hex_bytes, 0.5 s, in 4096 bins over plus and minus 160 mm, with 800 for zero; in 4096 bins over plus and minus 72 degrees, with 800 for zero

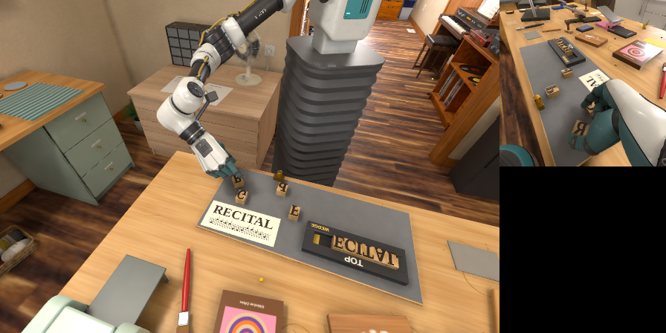R -29 479 480, 54 80 24, 39 1 -92, 31, tips 15 15 124, 15 79 125, 7 44 74, -10 40 66, -22 39 60. Base. Camera 559, 2 70 71, 100 -2 0

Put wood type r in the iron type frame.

7AE7FF8737CA83282AAC6800800800800800800800800800800800800800800800800800800
